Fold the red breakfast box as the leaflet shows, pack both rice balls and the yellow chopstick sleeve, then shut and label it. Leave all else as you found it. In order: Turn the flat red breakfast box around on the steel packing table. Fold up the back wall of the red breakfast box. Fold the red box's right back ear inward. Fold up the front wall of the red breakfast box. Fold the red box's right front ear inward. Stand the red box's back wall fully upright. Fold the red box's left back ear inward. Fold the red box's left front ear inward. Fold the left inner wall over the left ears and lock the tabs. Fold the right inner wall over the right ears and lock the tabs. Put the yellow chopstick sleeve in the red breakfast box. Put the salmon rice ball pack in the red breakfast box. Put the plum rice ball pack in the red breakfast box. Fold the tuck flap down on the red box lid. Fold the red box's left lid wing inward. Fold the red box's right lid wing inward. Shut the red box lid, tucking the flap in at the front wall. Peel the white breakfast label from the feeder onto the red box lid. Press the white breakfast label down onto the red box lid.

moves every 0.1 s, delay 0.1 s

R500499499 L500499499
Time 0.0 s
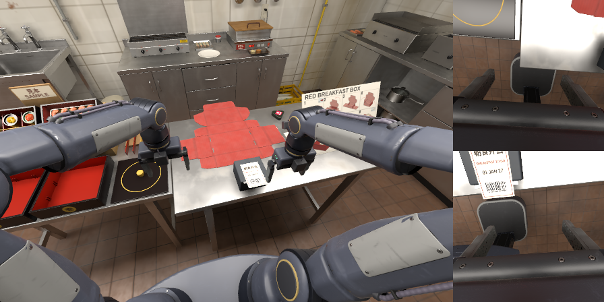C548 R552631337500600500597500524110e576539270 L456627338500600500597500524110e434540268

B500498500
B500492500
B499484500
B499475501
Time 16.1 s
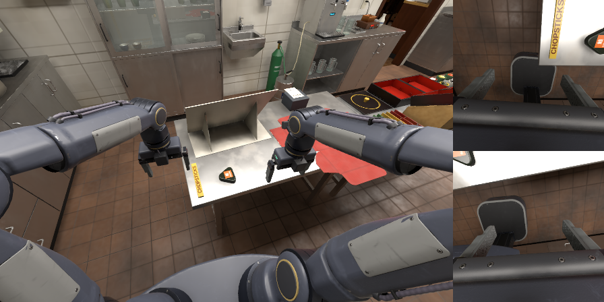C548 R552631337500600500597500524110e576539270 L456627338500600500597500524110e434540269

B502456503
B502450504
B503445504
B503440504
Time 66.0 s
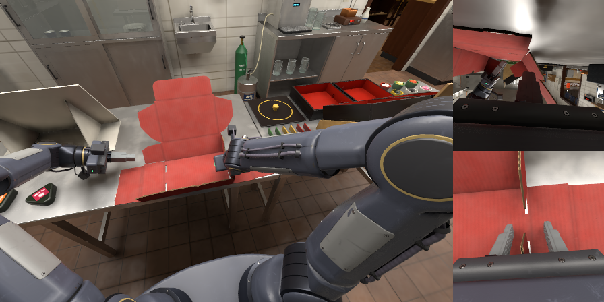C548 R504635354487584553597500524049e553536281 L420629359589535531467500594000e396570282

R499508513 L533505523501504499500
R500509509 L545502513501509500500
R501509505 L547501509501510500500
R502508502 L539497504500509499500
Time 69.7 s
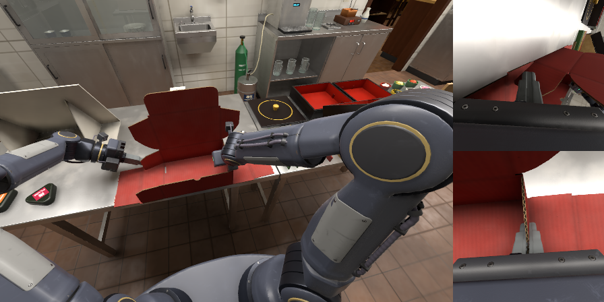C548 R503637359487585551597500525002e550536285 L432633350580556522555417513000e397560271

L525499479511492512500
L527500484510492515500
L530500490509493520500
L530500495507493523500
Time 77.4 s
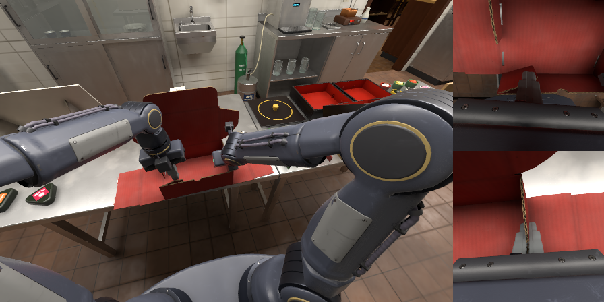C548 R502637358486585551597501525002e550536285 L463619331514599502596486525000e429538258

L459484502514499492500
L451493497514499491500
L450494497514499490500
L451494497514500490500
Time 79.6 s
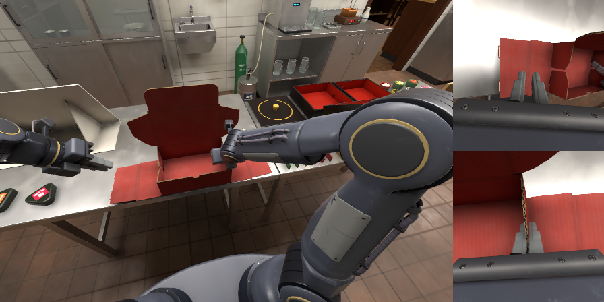C548 R499637361480585549597508525002e551537287 L409613332536584539586454520025e420539242

R482498512497500512500 L451512502503497496500
R484499512498500511500 L457518502503498494500
R489499507499500507500 L474532502502499491500
L495541502501500489500e483515532
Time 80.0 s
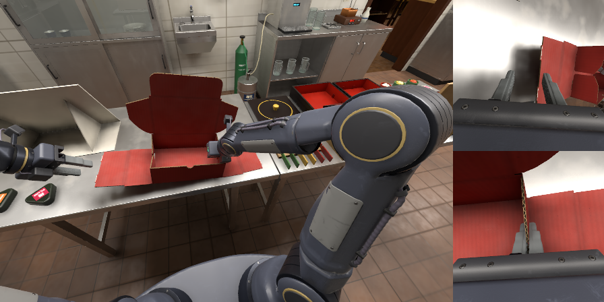C548 R492636366468583546594523524002e552539293 L391619333540580544582447521046e414543253

R500500499500500502500 L517533504501501491500
R500500499500500501500 L530513507501500496500
R500502498502500495500 L534492510502499499500
R499504498503500488500 L530478512503497501500
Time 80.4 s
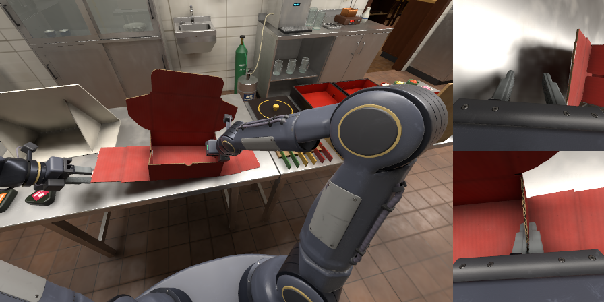C548 R491636366468583546594523523002e550539293 L398629335549575545576438520046e413544257

R498504498504500484500 L528472513503497504500
R499503499504500485500 L530471513503496508500
R500503499503499490500 L532473513503496509500
L533475513504496510500
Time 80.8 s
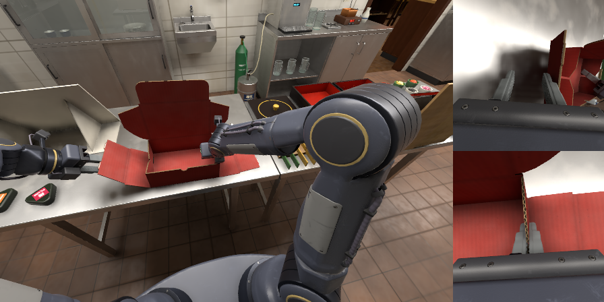C548 R490637366485585550597503524002e540538290 L409619341541576550580443521046e419540248

L535479514503497510500
L537485513503498510500
R500502500501499499500 L537491513503498509500
L534497511503497508500
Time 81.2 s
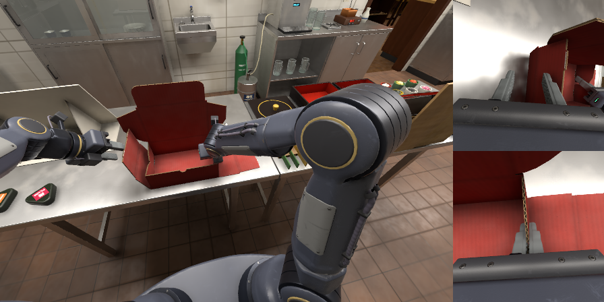C548 R491637366486585550597501524002e539538290 L423611347528579555586454522045e422539242

L531505509503497506500
L527513507502499504500
L522521505501500503500
L517527504499500505500
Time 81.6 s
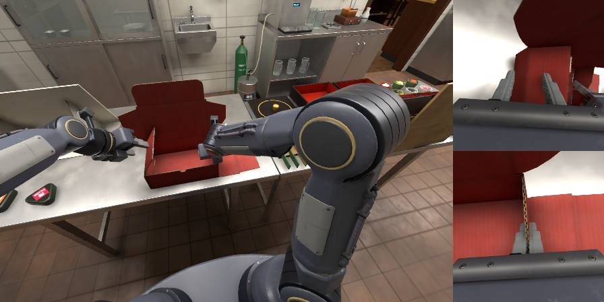C548 R491637366487585551597501524002e539538290 L435614351520579558589461523045e424538245

L511532502496500513500
L507535500494500521500
L503536499493500525500
L499535499493499525500
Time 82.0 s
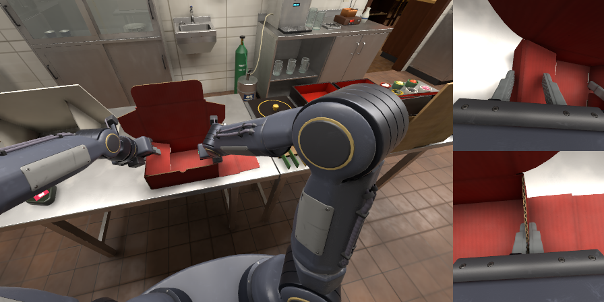C548 R490637366488585551597500524002e538538290 L439626352503584555595480524046e431537255

L498524499495499517500e533499523
Le517499510
hold
L498500499500500500500
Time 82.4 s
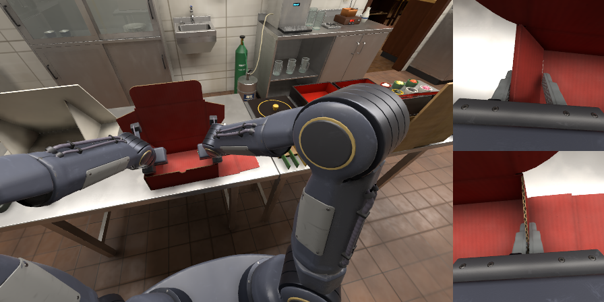C548 R490637366487585551597500524002e539538290 L439634352487586550597500525046e439537260

R501503500
hold
L499499499500500500460
L496500498500500500460
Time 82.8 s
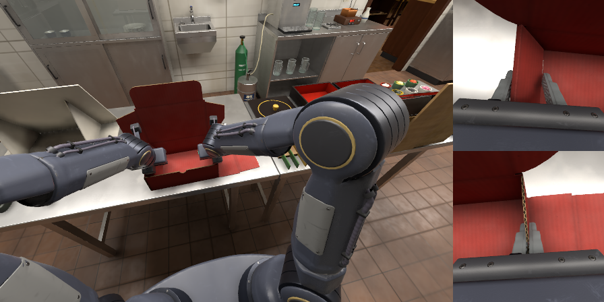C548 R490637366487585550597500525002e539538290 L439634352487586550597500525046e439537260

L493502498500500500460
L492502497500500500462
L495502498
L498504498
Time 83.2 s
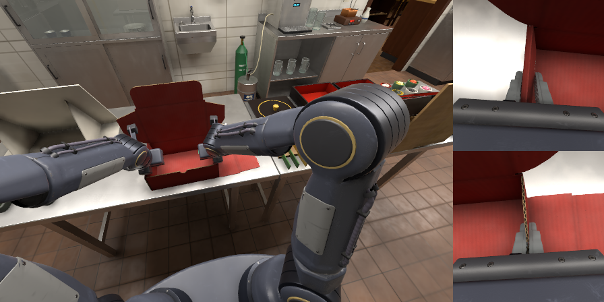C548 R491638366487586550597500525002e539538291 L435635351487586550597500525010e437537260

L500506499
L501509499
L501510499
L501511499
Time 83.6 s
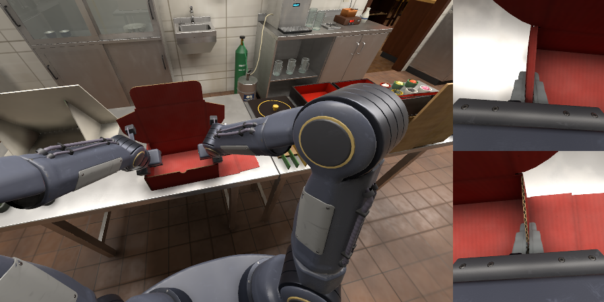C548 R490638366487586550597500525002e539539291 L435635351487586550597500525008e437537260

hold
hold
hold
hold
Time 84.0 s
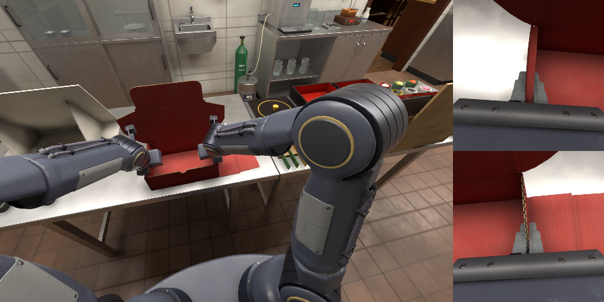C548 R490638366487585550597500525002e539539291 L435635351487586550597500525008e437537260

hold
L501513499500500500509
L501515499
L501518499
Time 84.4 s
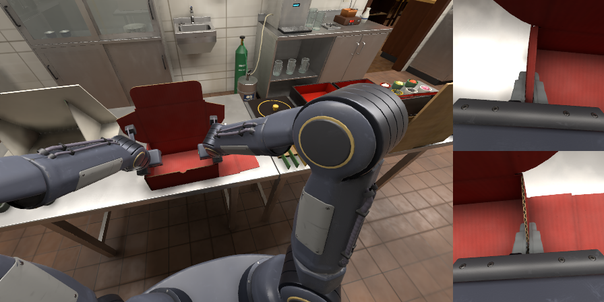C548 R490638366487585550597500524002e539539291 L435635351487585550597500525008e437537260

L501520499
L501519500500500500509
L501520500
hold
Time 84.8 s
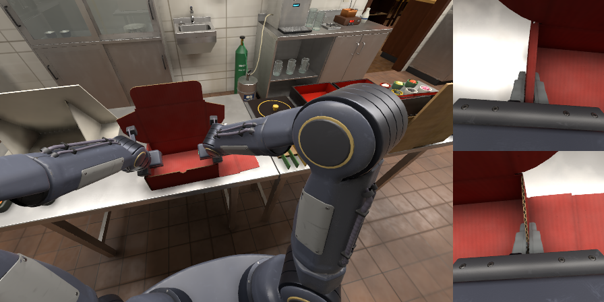C548 R490638366487585550597500524002e539539291 L435637351488587548597500525010e437538262

L500518501
R500503500
hold
hold
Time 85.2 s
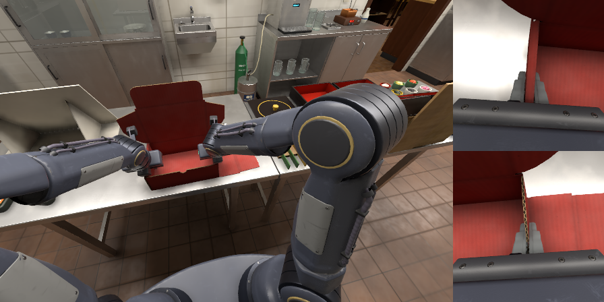C548 R490638366487585550597500524002e538539291 L435637351488588547597500525010e436538262

L500518502
hold
L500519502
hold
L500520502
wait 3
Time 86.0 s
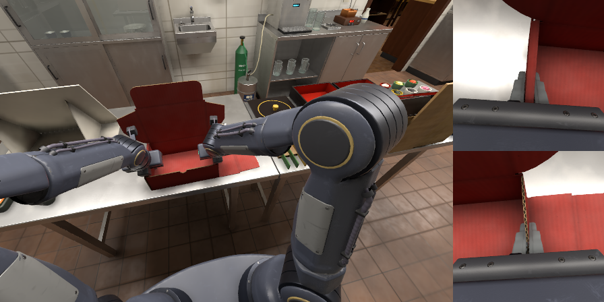C548 R490638366487585550597500524002e538539291 L435637351489588546597500525010e436538262

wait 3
L500514502505499502490
L500510502
L500505502
L500501502
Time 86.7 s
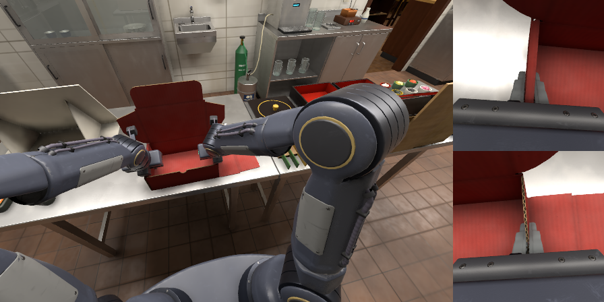C548 R490637366487585550597500524002e539538291 L435637351489588546597500525010e436538261

hold
hold
hold
hold
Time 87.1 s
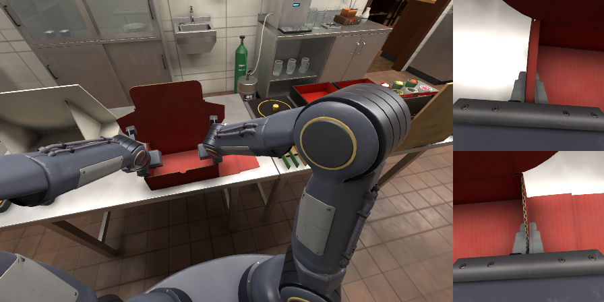C548 R490637366487585551597500525002e539538290 L435637350488588547597500525009e437538261

L500503503
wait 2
L500505503505500501508
L500507503
L500510502
L500512502
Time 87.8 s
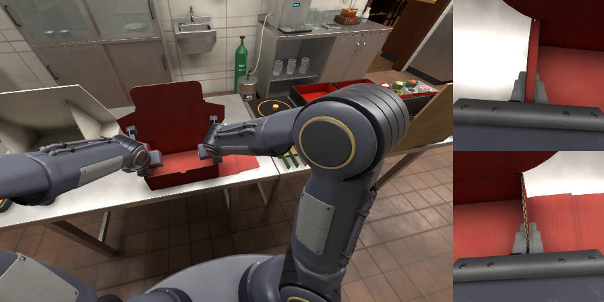C548 R490638366487585550597500524002e539538291 L435637351488588546597500525009e436538262

L500515502
L500517502
hold
L500517502504500502508
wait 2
L500518502
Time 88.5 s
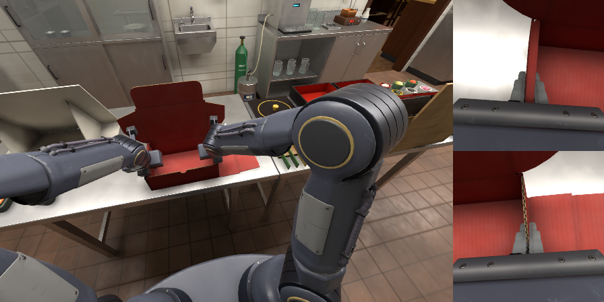C548 R490638366487585550597500524002e539539291 L435637351488588547597500525009e436538262

L500519502
hold
L500520502
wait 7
L500515502504499502490
L500510502
L500505502
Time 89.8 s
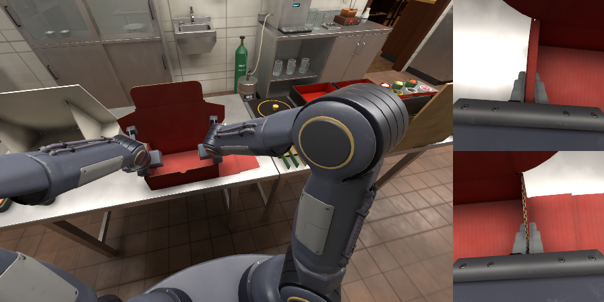C548 R490637366487585550597500524002e539538291 L435637351488588546597500525009e436538262

L500501502
hold
hold
hold
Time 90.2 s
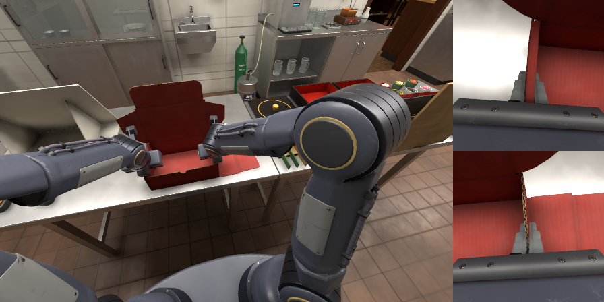C548 R490637366487585551597500524002e539538290 L435637350488588547597500525009e437538261

L500502503
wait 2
L500505502505500501509
L500507502
L500510502
L500512502
L500515502504499502509
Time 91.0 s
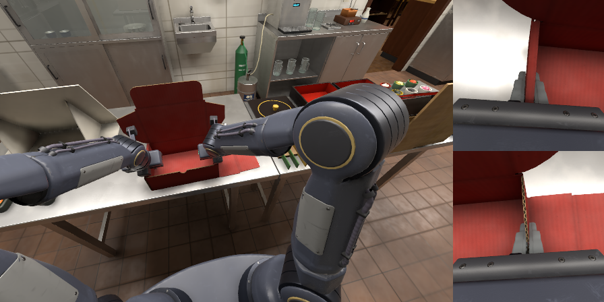C548 R490638366487586550597500524002e539538291 L435637351488588547597499525009e436538262

L500517502
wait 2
L500518502
L500519502
L500520502
hold
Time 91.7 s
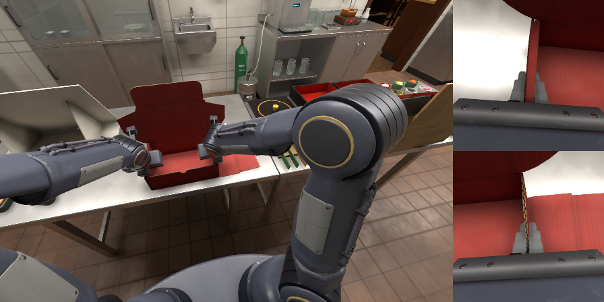C548 R490638366487586550597500524002e539539291 L435637351489588547597499525010e436538262

L500520502
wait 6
L498520502
L497520502
L496520501
L495520501505499502500
hold
hold
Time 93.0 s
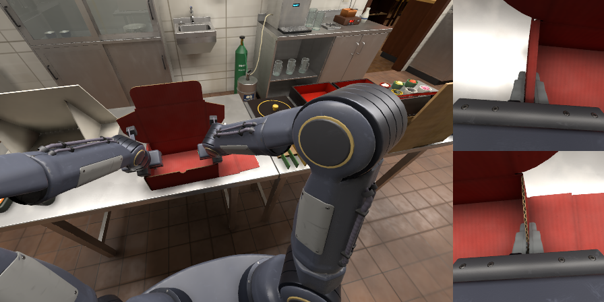C548 R490638366487586550597500524002e538539291 L435637351489588546597499525010e436538262

hold
hold
hold
L495520501505499502490
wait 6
R499503501501500501509 L494521501505499502509
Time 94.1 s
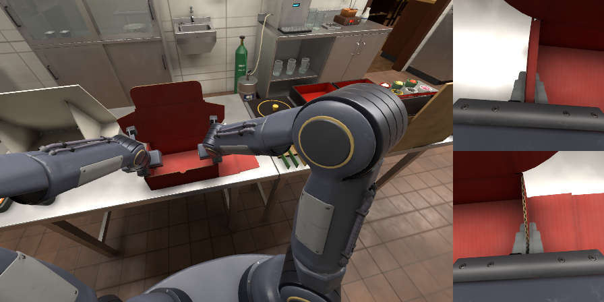C548 R490638366487586550597500524002e538539291 L435637351489588546597500525009e436538262

hold
hold
L493521500
L493521501505499502509
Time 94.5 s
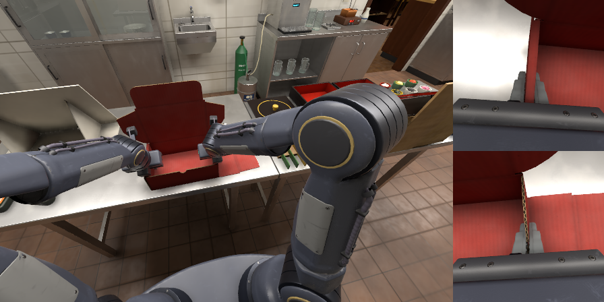C548 R490638366487586550597501524003e538539291 L435637351489588546597499525010e435538262

hold
hold
hold
hold
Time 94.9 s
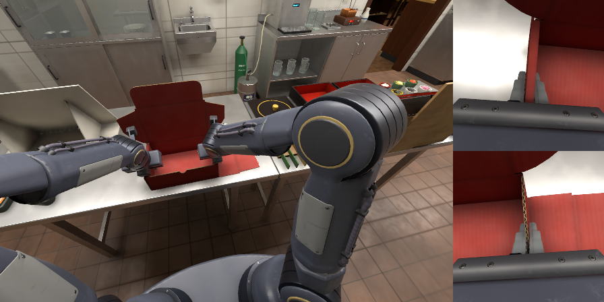C548 R490638366487586550597501524003e538539291 L435637351489588546597499525010e435538263

hold
hold
R500501500502500500540 L497509500503500501490
R500498499503500500540 L500499499501500500500
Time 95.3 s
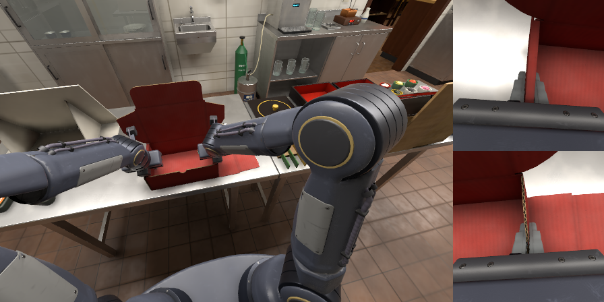C548 R490638366487586550597501524003e538539291 L435637351489588546597499525010e435538262

R501496499504500501540 L501497500502500500500
R501492497504500501540
R503483489502500501540
R506474481501500500527
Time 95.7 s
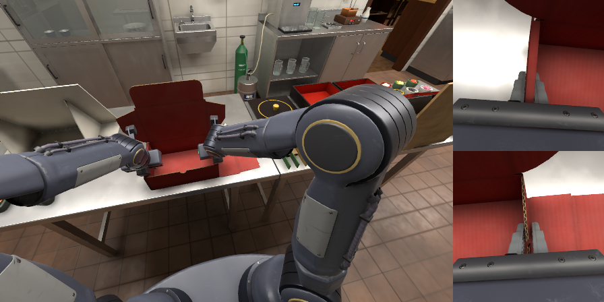C548 R491635364487584553597500524026e541537286 L435636350489588546597499524009e436538260

R509469479499500500500
R512466481497500499500 L499500499
R517462488493500498500 L492500499501500497500
R520461493489500497500 L484500499502500495500
